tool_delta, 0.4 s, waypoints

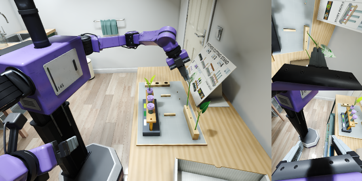R -234 343 236, -8 66 75, 95 -17 25, 94. L 220 374 626, 47 86 -18, 88 -48 -2, 2. Base. Camera 1449, -3 57 82, 100 6 0

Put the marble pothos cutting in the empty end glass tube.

R500500500 L428450373503502500501 B500500500
